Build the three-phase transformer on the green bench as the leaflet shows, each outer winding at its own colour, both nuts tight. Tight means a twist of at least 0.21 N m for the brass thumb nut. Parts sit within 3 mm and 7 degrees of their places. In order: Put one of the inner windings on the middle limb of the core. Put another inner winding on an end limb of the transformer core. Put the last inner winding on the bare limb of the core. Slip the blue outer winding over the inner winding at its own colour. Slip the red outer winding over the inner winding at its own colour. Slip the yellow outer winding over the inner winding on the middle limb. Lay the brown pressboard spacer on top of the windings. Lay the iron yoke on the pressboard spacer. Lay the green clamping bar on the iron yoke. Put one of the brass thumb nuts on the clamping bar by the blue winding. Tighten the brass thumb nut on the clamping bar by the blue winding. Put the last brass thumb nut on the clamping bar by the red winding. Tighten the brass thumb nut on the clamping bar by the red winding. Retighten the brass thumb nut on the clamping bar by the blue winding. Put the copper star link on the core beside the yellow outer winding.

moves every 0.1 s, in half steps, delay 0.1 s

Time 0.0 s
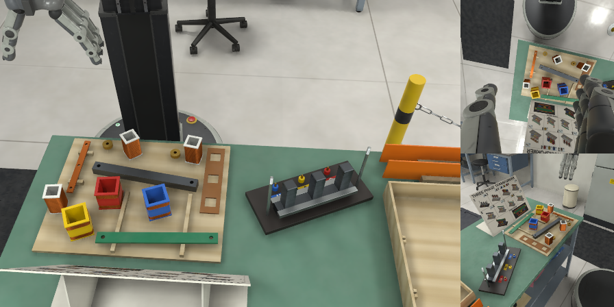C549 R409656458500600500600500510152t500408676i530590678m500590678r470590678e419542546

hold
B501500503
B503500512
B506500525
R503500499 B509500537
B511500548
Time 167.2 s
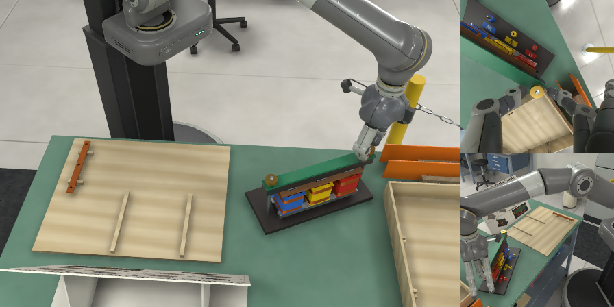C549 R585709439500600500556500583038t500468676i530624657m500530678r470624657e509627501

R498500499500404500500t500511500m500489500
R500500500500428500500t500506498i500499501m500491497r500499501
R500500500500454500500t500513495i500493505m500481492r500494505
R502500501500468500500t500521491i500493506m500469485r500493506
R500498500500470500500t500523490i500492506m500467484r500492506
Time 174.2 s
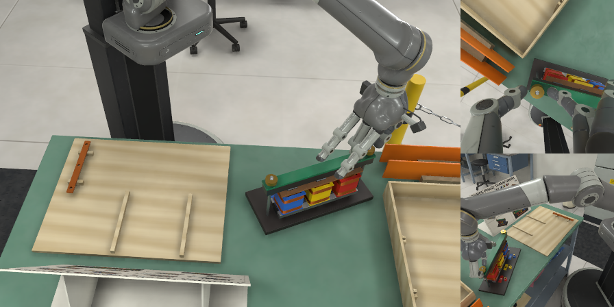C549 R585709439500600500429500429038t500468675i530625657m500530678r470625657e517628510

R500500500500396500500
R498500499500396500500
R500498500501396498500
R499500502500396500500
R499500502500398500500
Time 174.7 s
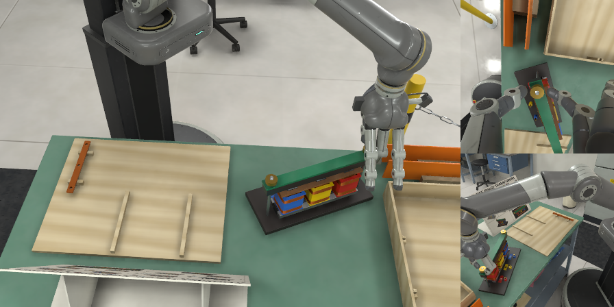C549 R585709439500600500513500401038t500468675i530625657m500530678r470625657e514627507

R500500500502400501500
R499500497500402500500
R500502500500402500500
R499498502500400500500
R500500500500400500500
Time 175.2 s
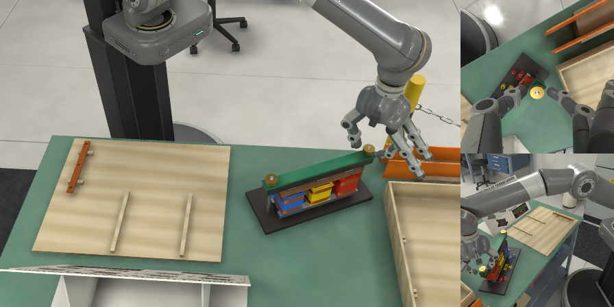C549 R585709439500600500589500455038t500468675i530625657m500530678r470625657e511627503

R498500499500402500500
R500500500500402500500
R500498500500402500500
R500500500500402500500
R500500500500400500500
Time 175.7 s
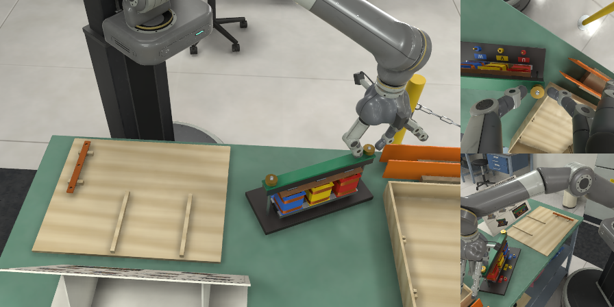C549 R585709439500600500583500555038t500468675i530625657m500530678r470625657e508627499

R500500500500400500500
R500500500500402500500t500503500m500496500
R500500500500402500500t500511500m500488500
R500500500500402500500m500489500
R500500500500410500500t500502500m500496499r500499501
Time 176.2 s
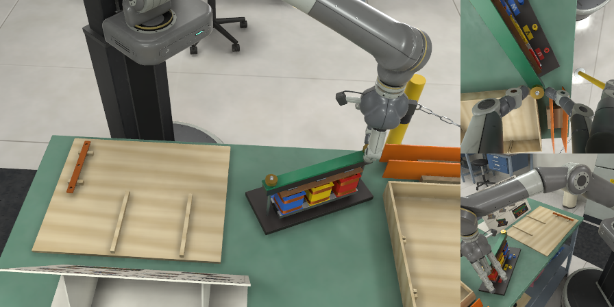C549 R585709439500600500512500599027t500473675i530625657m500523678r470625657e506628497

R500498500500422500500t500508497i500497502m500486494r500495504
R500498500500452500500t500517493i500494505m500473487r500493506
Rt500523490i500493506m500465483r500493506
R500498500500498500500i500492506r500492506
Rt500522491i500492506r500492506
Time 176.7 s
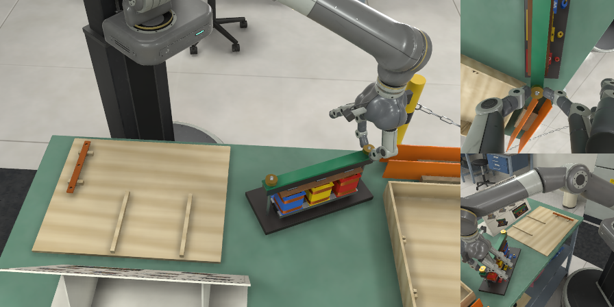C549 R585709439500600500464500593020t500477675i530617663m500520677r470617663e505628495

Ri500492506r500492506
Ri500492505r500492505
Ri500492505r500492505
R500496500i500493504r500492505
R502494501i500492504r500492505
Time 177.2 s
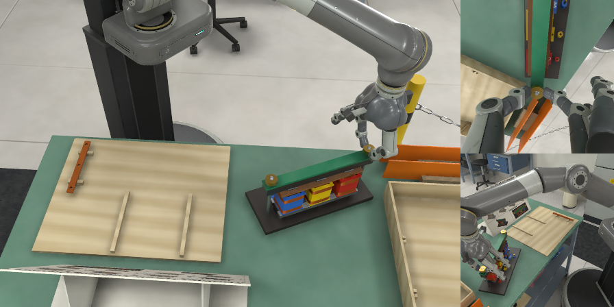C549 R585709439500600500465499593020t500477675i530605671m500520677r470605672e505628495

hold
Ri500494503m500466483r500497501
Ri500494503
Rr500499500
R502496501498514499500t500522491i500497501r500497501
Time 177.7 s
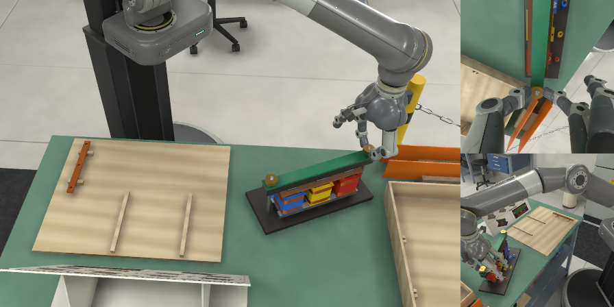C549 R585709439500600500465499594020t500477675i530596676m500520677r470599675e505629495

R502496501498546499500
R502496501500576500500r500496501
R502496501500592500500
R502496501500598500500
R502496501500600500500
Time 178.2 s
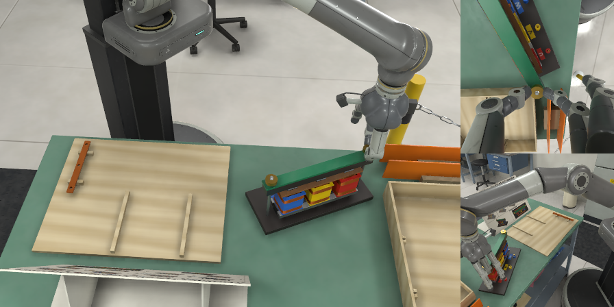C549 R585709439500600500524500597019t500477675i530594676m500520677r470594676e506628497

R500496500500600500500
R500496500498600499500
R500496500498600499500
R500496500500598500500
R500496500502598501500
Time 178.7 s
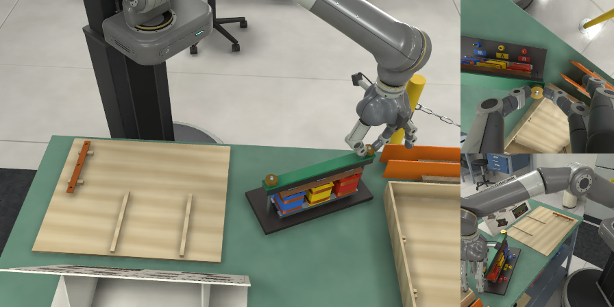C549 R585709439500600500596500526019t500477675i530594676m500519677r470594676e509627500

R500496500500600500500
R500496500500600500500
R499496502500600500500
R499496502500600500500
R501496503500598500500
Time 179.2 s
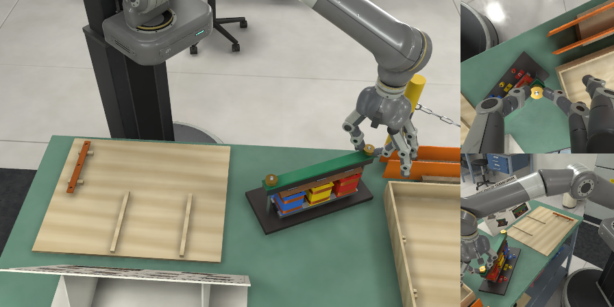C549 R585709439500600500577500436019t500477675i530594676m500519677r470594676e512627504

R501496503500600500500
R501496503500602500500
R501496503500602500500
R501496503500604500500
R502496504500604500500
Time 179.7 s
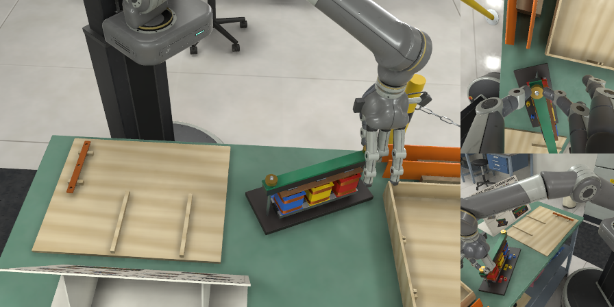C549 R585709439500600500499500400019t500477675i530594676m500520677r470594676e514627506

R502496504500604500500
R502496504500604500500
R502496504501604498500
R502496504501604498500
R502496504500604500500
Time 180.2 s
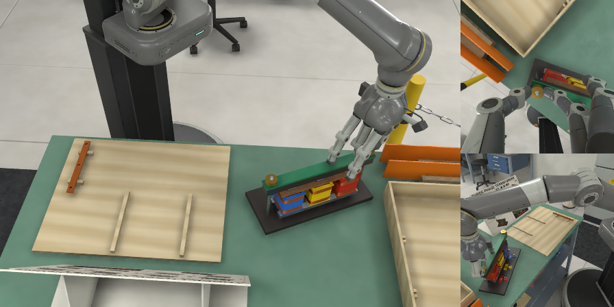C549 R585709439500600500415500448019t500477675i530594676m500520677r470594676e518629510

R503496502500604500500
R503496502500604500500
R503496502500604500500t500520492m500469486
R503496502500596500500t500509497m500485495
R502496501501584498500t500499500m500499500
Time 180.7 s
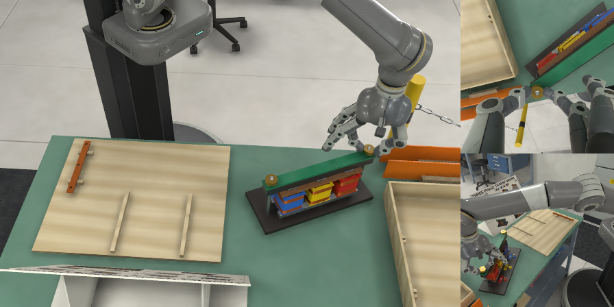C549 R585709439499600500414500551020t500477675i530594676m500521678r470594676e522632514

R502498501501556498500t500498500m500501500
R501498503500522500500t500497499m500502499
Rt500496500m500503499
Rt500493500i500511494m500506499r500511495
Rt500494501i500517491m500506501r500520489
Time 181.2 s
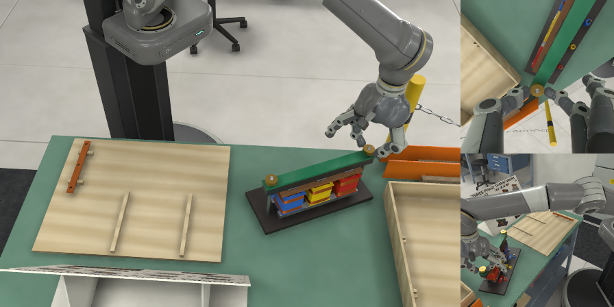C549 R585709439500600500430500571029t500473675i530596675m500525677r470596675e523633515

Ri500517491m500504501
R498502499i500515490r500515490
R497504498i500514490m500501500r500511492
Ri500511491r500509493
Rr500507495
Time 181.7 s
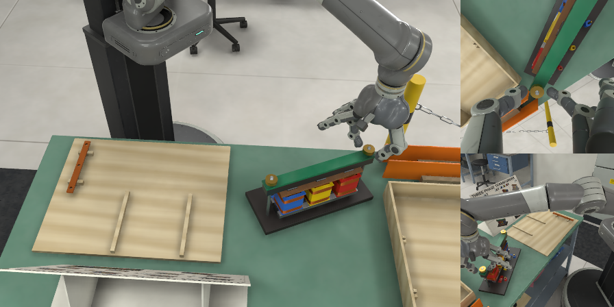C549 R585710439500600500430500571037t500469676i530620661m500529678r470619661e523633515

hold
Rr500502498
R500500500500490500500i500501499
R500500500500460500500
R500500500500430500500
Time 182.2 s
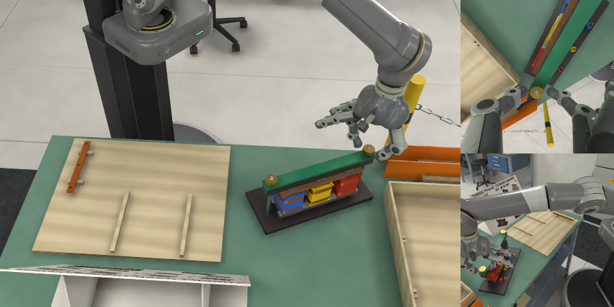C549 R585710439500600500424500566038t500469676i530624657m500530678r470624657e523633515

R500498500500410500500
R500498500500398500500
R499498497498394499500
R500500500501396498500
R500500500500396500500
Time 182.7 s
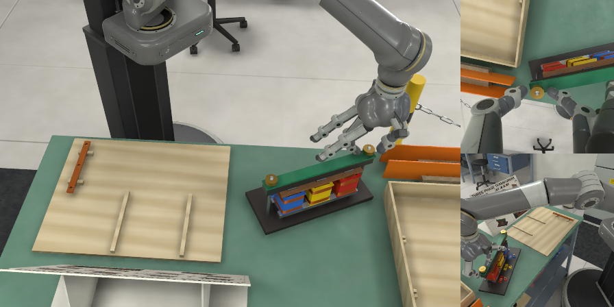C549 R585710439500600500402500480038t500469676i530625657m500530678r470624657e519630512

R500500500500396500500
R499498502500396500500
R500498500500396500500
R498500499500398500500
R500500500500398500500
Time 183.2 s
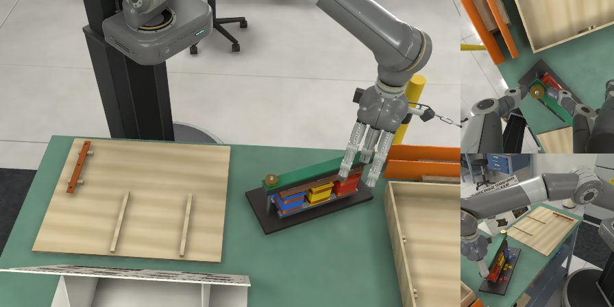C549 R585710439500600500475500403038t500469676i530625657m500530678r470624657e515628508

R500500500500396500500
R500500500500396500500
R498500499502398501500
R499500502502400501500
R500500500500402500500
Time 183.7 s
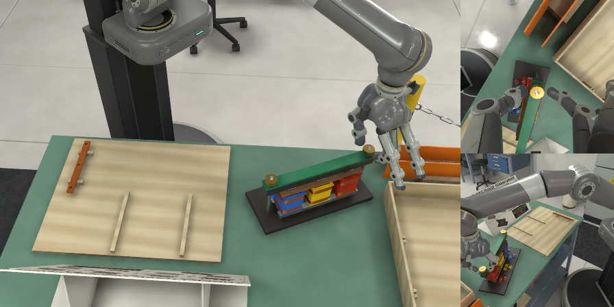C549 R585710439500600500560500420038t500469676i530625657m500530678r470624657e513627504

R500498500500402500500
R498500499500402500500
R500500500500402500500
R500500500500402500500
R500500500500402500500
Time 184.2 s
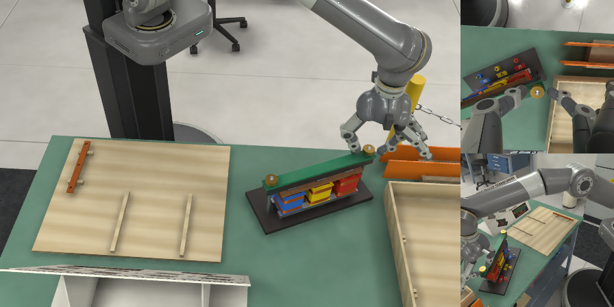C549 R585709439500600500599500512038t500469676i530625657m500530678r470624657e509627501

R498500499500400500500
R500500500500400500500
R500500500500402500500
R500500500500402500500t500501500m500499500
R500500500500402500500t500509500m500491500
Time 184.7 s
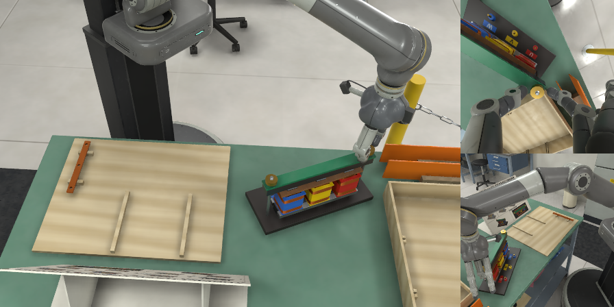C549 R585710439500600500555500584038t500469676i530625657m500530678r470624657e507627498

R500500500500402500500t500503500i500499501m500495499r500500501
R500500500500406500500t500502500i500500501m500498500
R498498499500414500500t500505500m500495500
R498498499500438500500t500505500m500496500
R502500501500472500500m500495500
